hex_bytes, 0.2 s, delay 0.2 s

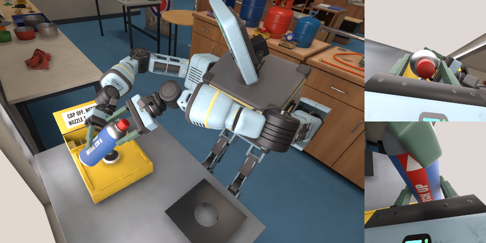R -227 525 450, 10 29 -95, -69 -67 -28, 65. L -172 458 464, -81 49 -32, -50 -31 81, 76. Base. Camera 792, 5 66 75, 100 -8 0

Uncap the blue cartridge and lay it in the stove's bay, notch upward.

8008008008008008007F583A80673D7EF8097E9913800800800
